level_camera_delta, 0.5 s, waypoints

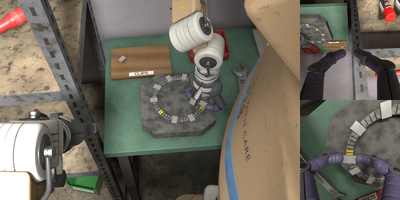R 102 841 530, 0 100 0, -85 0 53, 18, tips 0 -18 130, 0 16 130. L -190 607 338, -4 83 56, -100 0 -7, 14, tips 0 15 146, 0 -15 147. Base. Camera 896, -5 83 55, 100 6 0

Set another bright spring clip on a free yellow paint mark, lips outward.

R500507499499498498485t500503498i500495498 L501500501500500500501t500500500i500500500 B500500500
